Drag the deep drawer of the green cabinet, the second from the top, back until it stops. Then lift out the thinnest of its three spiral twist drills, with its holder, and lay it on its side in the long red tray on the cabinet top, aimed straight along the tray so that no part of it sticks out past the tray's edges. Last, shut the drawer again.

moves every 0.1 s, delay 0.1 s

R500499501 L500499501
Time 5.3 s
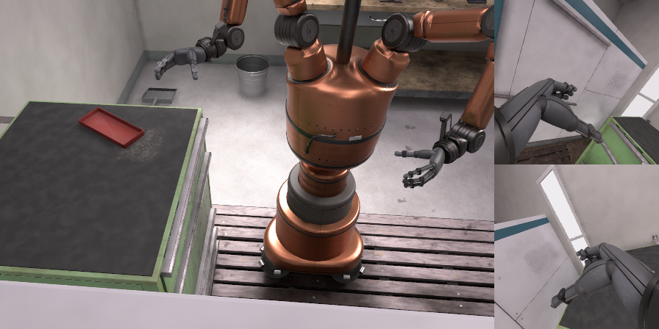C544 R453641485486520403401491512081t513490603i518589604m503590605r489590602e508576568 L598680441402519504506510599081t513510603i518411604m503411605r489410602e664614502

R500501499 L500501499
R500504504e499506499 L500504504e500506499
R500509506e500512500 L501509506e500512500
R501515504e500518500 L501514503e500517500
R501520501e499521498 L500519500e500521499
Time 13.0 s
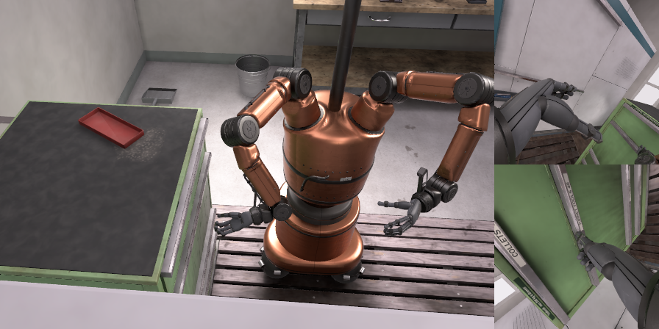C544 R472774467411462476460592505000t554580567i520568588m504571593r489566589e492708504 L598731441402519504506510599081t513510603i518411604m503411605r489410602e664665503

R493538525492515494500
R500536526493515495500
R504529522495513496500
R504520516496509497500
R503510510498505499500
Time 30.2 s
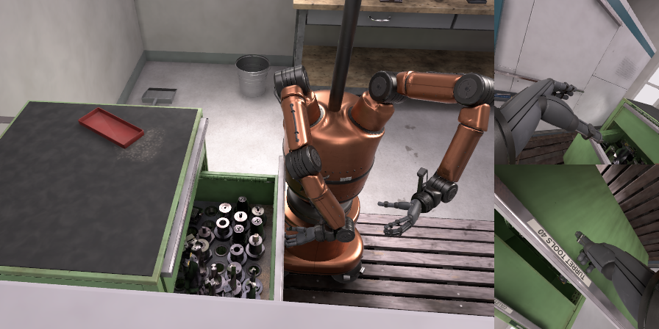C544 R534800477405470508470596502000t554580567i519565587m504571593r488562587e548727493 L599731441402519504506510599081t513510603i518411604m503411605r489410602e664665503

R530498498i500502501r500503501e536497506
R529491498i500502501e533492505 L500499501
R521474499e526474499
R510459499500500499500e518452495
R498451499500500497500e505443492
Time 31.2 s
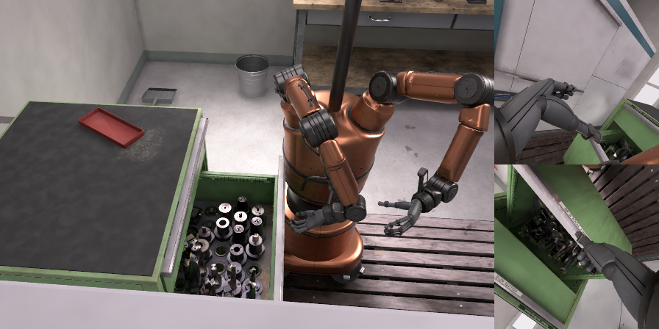C544 R531768471401491507491600501000t554580567i519568588m504571593r488565588e547684491 L599731441402519504506510599081t513510603i518411604m503411605r489410602e665665503

R465469492498500487500
R474477494499500491500
R486487497500500495500
hold
hold
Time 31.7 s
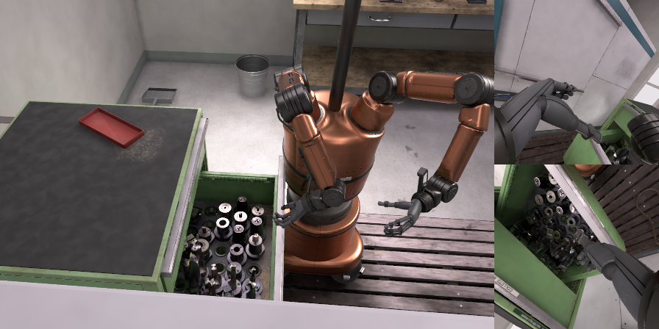C544 R520759468400506507506600499000t554580567i519568588m504571593r488565588e533670496 L599731441402519504506510599081t513510603i518411604m503411605r489410602e665665503

hold
hold
R498499500
R494498500501498502500
R488498499503494503500e494504499
R483498498504491505500e490505499
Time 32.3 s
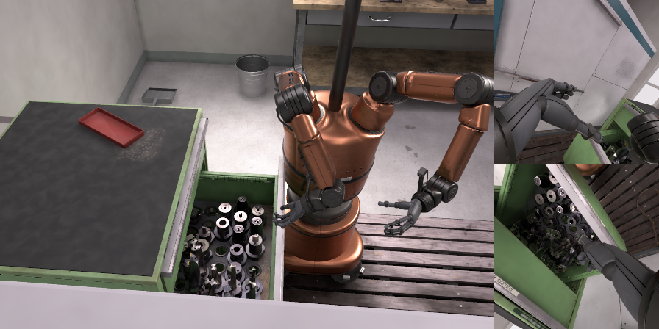C544 R518759468400504505504600501000t554580567i519568588m504571593r488565588e532670496 L599731441402519504506510599081t513510603i518411604m503411605r489410602e665665503

R478498497505489506500e489505499
R473498496507486508500e489506499
R470498495509484509500e487505500
R469498495511482510500e484505501
R468497495512479511500e481505502
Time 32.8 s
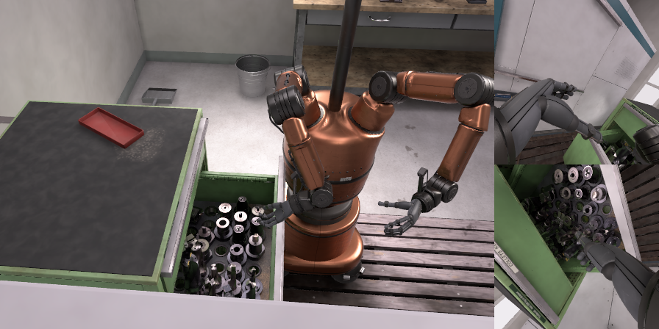C544 R505758464402491480489599513000t554580567i519568588m504571593r488565588e525673496 L599731441402519504506510599081t513510603i518411604m503411605r489410602e665665503

R468498495514477512500e481507502
R471499495515476513500e479507503
R475501496516475513500e477508504
R479502498517473514500e477509505
R484504500517472514500e476507507
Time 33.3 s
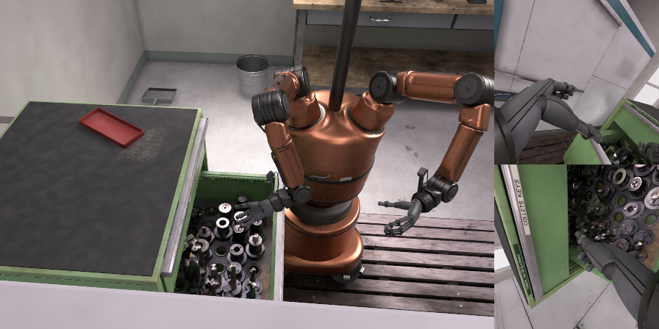C544 R490758459425482436457586527000t554580567i519568588m504571593r488565588e513676498 L599731441402519504506510599081t513510603i518411604m503411605r489410602e665665503

R490506502517472513500e475507508
R496507502516471512500e476507509
R501507504514471512500e476506510
R506508503512471511500e477506511
R509507495508472508500e479505511
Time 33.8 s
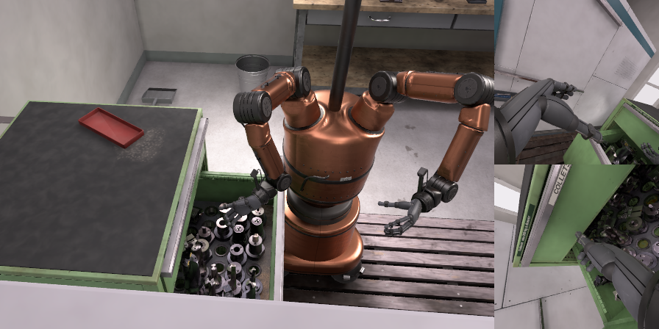C544 R488763459472493404426565517000t554580567i519568588m504571593r488565588e500679503 L599731441402519504506510599081t513510603i518411604m503411605r489410602e665665503

R510507489506473506500e481504511
R511506489505473506500e483503511
R512506494504474507500e482503512
R513505499504475508500e484503512
R513505502503476508500e486502511
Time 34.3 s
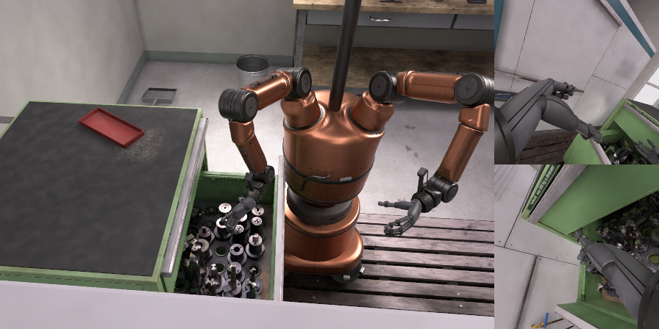C544 R496767455522504402417554484000t554580567i519568588m504571593r488565588e490681509 L599731441402519504506510599081t513510603i518411604m503411605r489410602e665665503

R513504505503477508500e487502511
R512504509502479508500e488502510
R511505511502481508500e491502508
R510505511502484507500e493502507
R508503510501486506500e493501507
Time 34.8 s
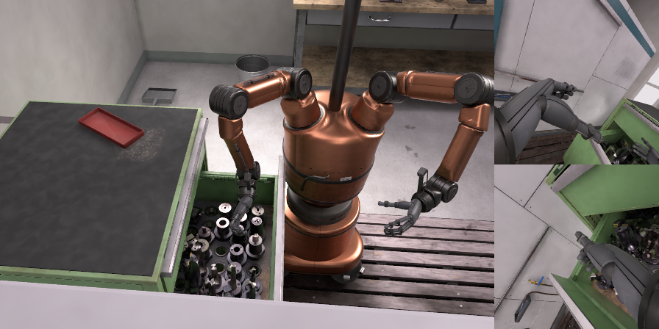C544 R503771459556514418422543454000t554580567i519568588m504571593r488565588e484682514 L599731441402519504506510599081t513510603i518411604m503411605r489410602e665665503

R506502510500488505500e493502506
R504502509500491505500e495501504
R504502506501494503500e498501502 L500499501
hold
R501499502500499500500
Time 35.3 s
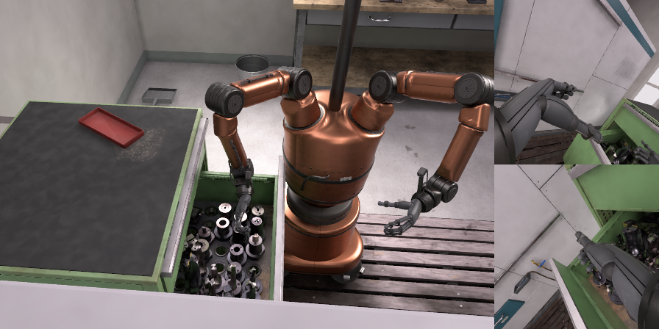C544 R507773463568520429428538442000t554580567i519568588m504571593r488565588e482682516 L599732441402519504506510599081t513510603i518411604m503411605r489410602e665665503

hold
hold
R500501501
R499512501
R497525501
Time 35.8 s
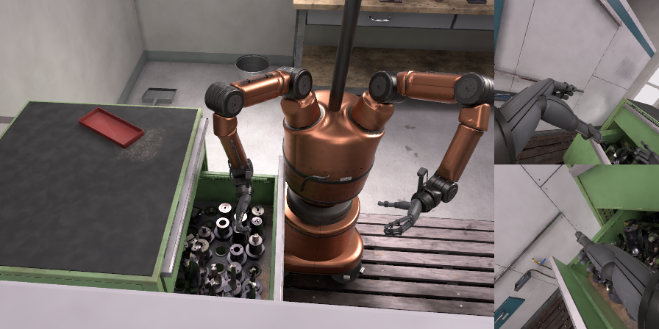C544 R507774464568520429428538441000t554580567i519568588m504571593r488565588e481684516 L599731441402519504506510599081t513510603i518411604m503411605r489410602e665665503

R496539501
R495549501
R495553501
R494552501
R495544501e506543499
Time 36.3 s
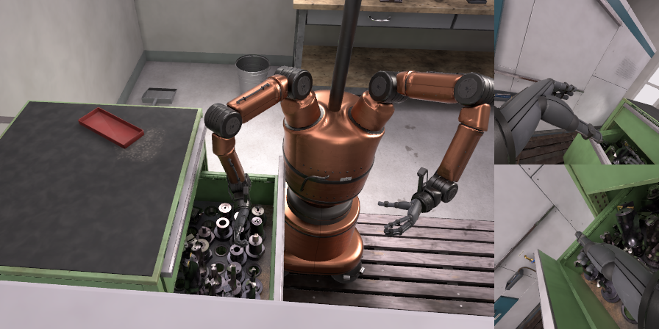C544 R504798464568519430429538441000t554580567i519568588m504571593r488565588e480710515 L599731441402519504506510599081t513510603i518411604m503411605r489410602e665665503

R497533502
R499517501
hold
hold
hold
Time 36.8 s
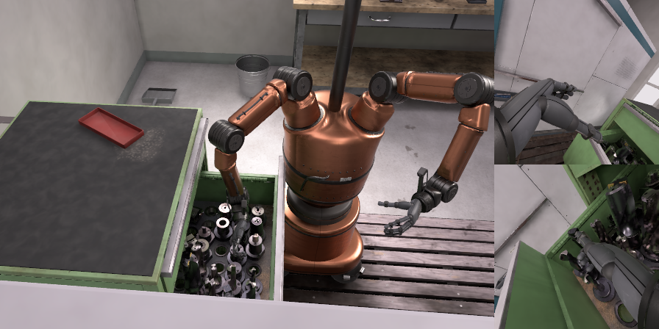C544 R503810464568520429428538441000t554580567i519568588m504571593r488565588e482719515 L599731441402519504506510599081t513510603i518411604m503411605r489410602e664665503

Rt502498501i500501502
Rt509483511i500505510m500503503r500502502
R500499501t506457527i499513516m500508507r501507507
Rt484433535i499519513m500513510r501516512
Rt453427527i499512507m500512508r501518511
Rt457447512r501514506
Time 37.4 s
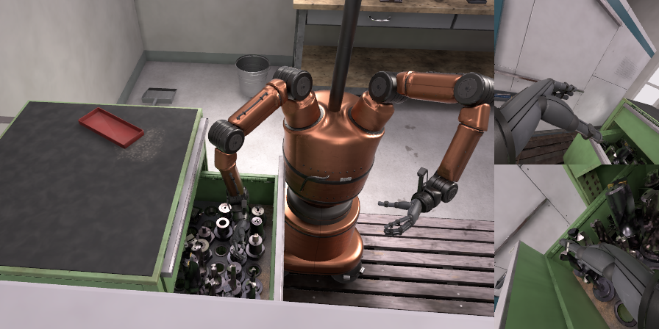C544 R503810464568520429428538441040t555531598i518586604m504581602r489577599e482719515 L599731441402519504506510599081t513510603i518411604m503411605r489410602e664665503

Rt469470500i499502500m500506502r500507502
Rr500504500
Rt493495498r500503500
R501501499499498501500t496511500i500488500m500488500r500488500
R503506495498496501500t498512501m500488500r500488500
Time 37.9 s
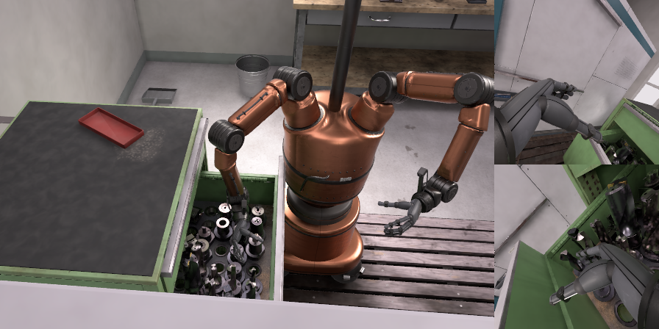C544 R503810464568520430428538441081t514491604i517587605m504589605r490589602e482719515 L599731441402519504506510599081t513510603i518411604m503411605r489410602e664665503

R505511492497494501500t499514501i500489500m500488500r500489500
R506514489496492501500t500513500i500489500m500488500r500489500
R507516488496490501500t500512500i500487500m500488500r500488500
R507517487496490501500t500511500i500489500m500488500r500488500
R506517488496491501500i500496500m500492500r500492500
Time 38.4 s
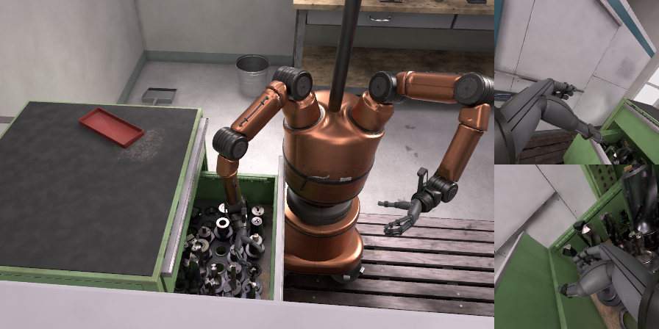C544 R506818458577517439437532429043t513511605i517566605m504568605r490568602e487731515 L599731441402519504506510599081t513510603i518411604m503411605r489410602e664665503

R505518491497493501500t500508499i500496499m500498499r500494500
R504519494498495500500t500502500i500496500m500496500r500496500
R502520498t500503500i500496500m500496500r500497500
R501521500t501510498i500494499m500496499
R500522500t502524493i500487497m500493498
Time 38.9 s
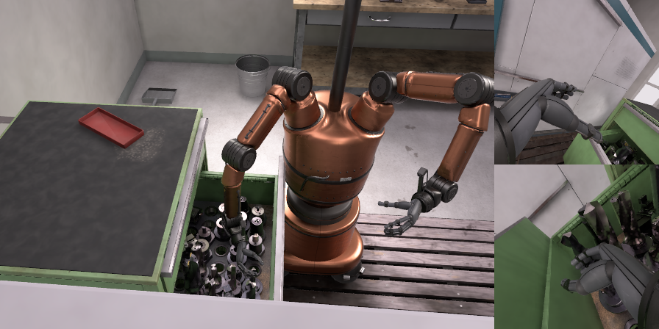C544 R508829455583515446444529422029t513519605i517559605m504560605r490560602e494745518 L599731441402519504506510599081t513510603i518411604m503411605r489410602e664665503

R501521500t500499500i500501500m499500500
R502520500t499492502i500504501m500501501
R503515500
R505510499
R507506498
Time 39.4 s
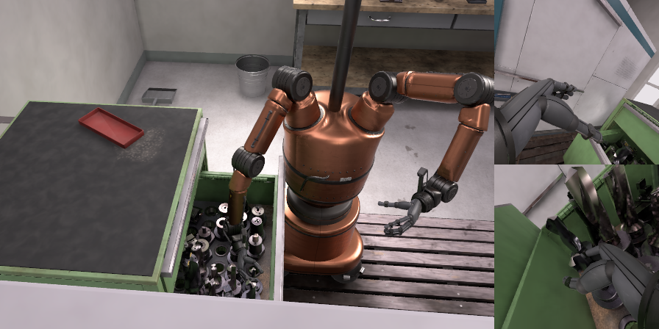C544 R509840454583515446444529422025t512521604i517558605m504559605r490560602e502758524 L599731441402519504506510599081t513510603i518411604m503411605r489410602e664665503

R508505498
R509505498e509510507
R508504499e503509512
R503501500e498506511
Re499503506
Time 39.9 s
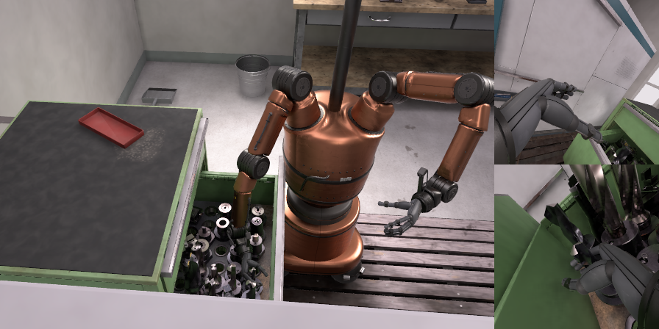C544 R513843453583515446444529422026t512520605i517558605m504559605r490560602e504763528 L599731441402519504506510599081t513510603i518411604m503411605r489410602e664665503

Rr500499500
hold
hold
R501497499500500500500r500499500
R501495498
R501494498r499498499
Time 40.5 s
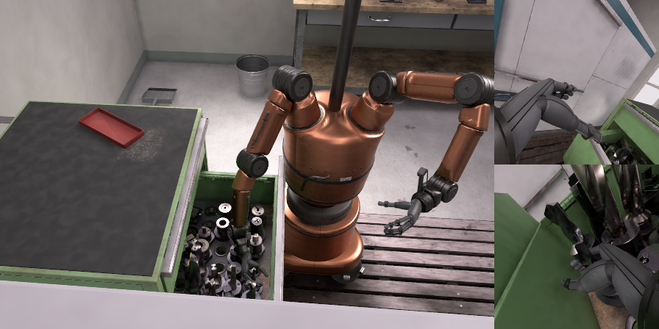C544 R513843453583515446444529422026t512520605i517558605m504559605r490560602e503762528 L599731441402519504506510599081t513510603i518411604m503411605r489410602e665665503

R500493498
hold
Rr500501500
Rr501501501
hold
Ri500501500
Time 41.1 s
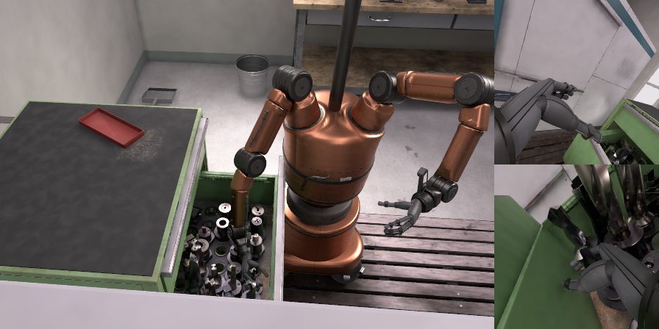C544 R513841452583515446444529422027t512520605i517558605m504559605r490559602e501760527 L599731441402519504506510599081t513510603i518411604m503411605r489410602e665665503

Rt513505500i501510501m500504501r500501500
Rt533520494i502528498m499519503r499510501
Rt543537481i504548487m499547497r498527500
Rt532550468i504546480m500558485r496551488
Rt504552462i503531482m500551479r497550481
Rt489537472i501514489m500540477r498530484
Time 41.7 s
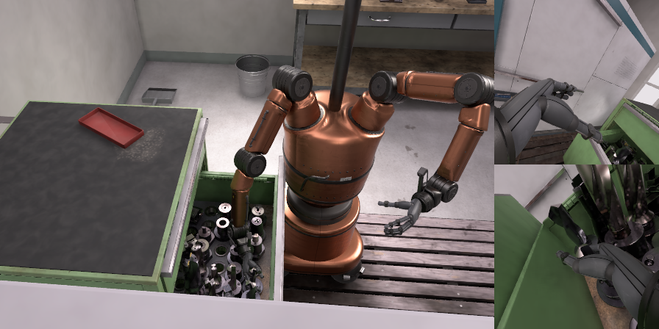C544 R515841453583516447445529422030t562556584i521606594m504592609r487597599e501760527 L599731441402519504506510599081t513510603i518411604m503411605r489410602e665665503

R493496494t485528481i501507494m500525486r498517489
Rt486523489i500488507m499514493r497515490
Rt484514496i497445510m498481501r498495501
Rt476508502i496422484m499443482r501451498
Rt467499505i497437459m501439454r504431468
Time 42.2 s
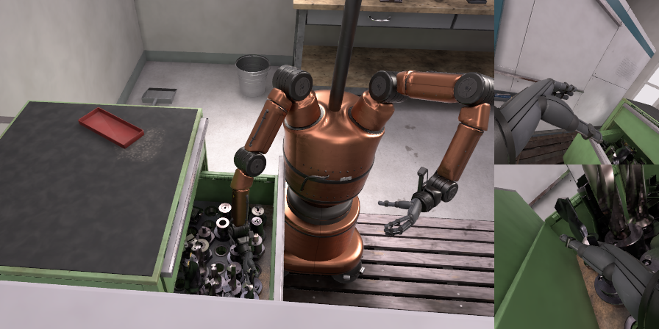C544 R514842453583519447444525421012t562560581i520582599m503586608r486595600e501760527 L599731441402519504506510599081t513510603i518411604m503411605r489410602e664665503

Rt471495503i498469460m500459450r504445452
Rt481496501i500494479r502475453
Rt490500497i500500492m500499486r501495470
Rt494500499i500502492m501501492r501497481
Rt495500498i500504492m501502492r501498482
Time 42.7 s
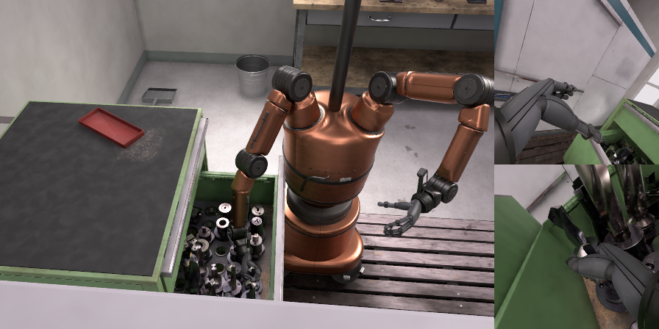C544 R513841451583515446444526421000t529553587i517531559m504531559r491535561e504762528 L598732440402519504506510599081t513510603i518411604m503411605r489410602e664665503

Rt497501497i500505493m501503492r501499482
Ri501506493r501499482
Rt499502498i502507494m501505494r502499483
Rt500502498i502508494r502500483
Ri502509494m501506494r502500482
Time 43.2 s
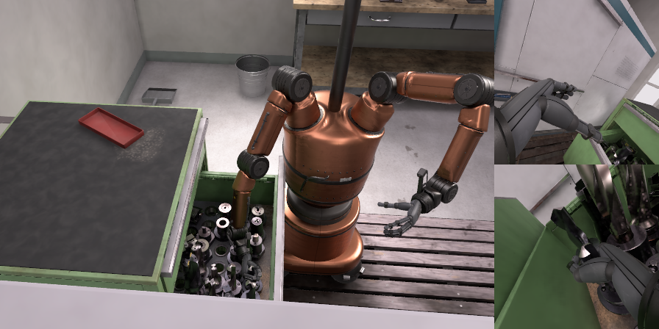C544 R514841451584514447445524420000t527552585i515529556m504529555r491533557e505763528 L598732440402519504506510599081t513510603i518411604m503411605r489410602e664665503

Rt500502498r502501482
Rt500503498i502510494m501507495r502501481
Rt501502499i503510494m501508496r502502482
Rt501503499
Ri503510495m501509495r502503482
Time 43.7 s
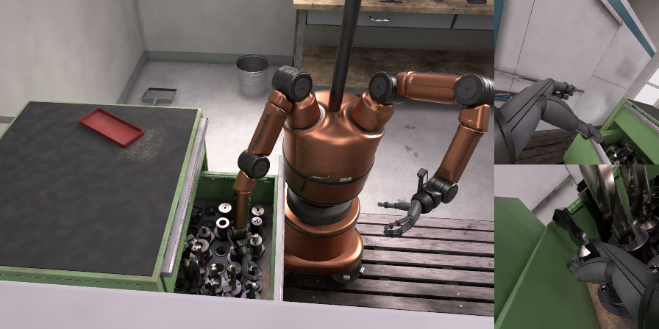C544 R514840451584514447445522419000t529553584i516529555m505530554r491533556e505763528 L598732440402519504506510599081t513510603i518411604m503411605r489410602e664665503

R500500504t500504499
R500500503t500504499m500509496
Rt499503500r502503482
R501500502t499502500i502510496
R502498500507502497500t499501500
R502496498505502497500m501509497
R503493496504503497500i502510497
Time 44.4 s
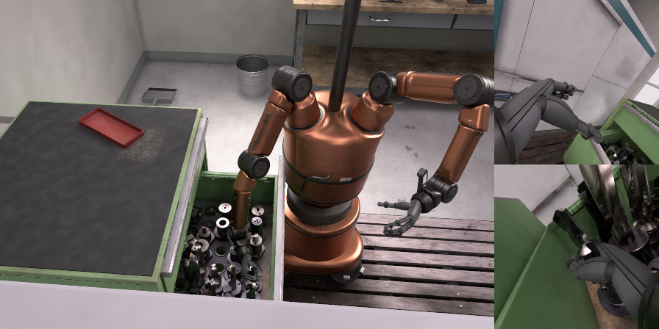C544 R514840450584514447445521419000t530553586i517530555m504530553r492533555e506764529 L598732441402519504506510599081t513510603i518411604m503411605r489410602e665665503

R503490495503503497500
R503488496502502498500r501504484
R501486497501502499500m500510498
R500484498500502499500i501508497
R500483499499502499500t499501500i501508496
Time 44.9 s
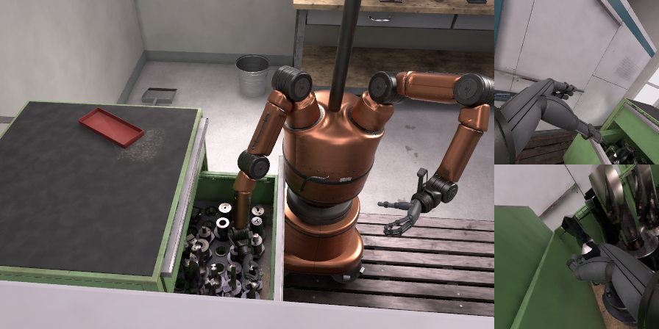C544 R515835449584509446445515418000t530554586i518533556m505530552r492531549e504762527 L598732441402519504506510599081t513510603i518411604m503411605r489410602e665665503

R499482499499502500500r501506488
R499480499499502501500t499501500m500511500
R500472499500502501500
R499463499r500506489
R498454501502501501500i500507495m500511500
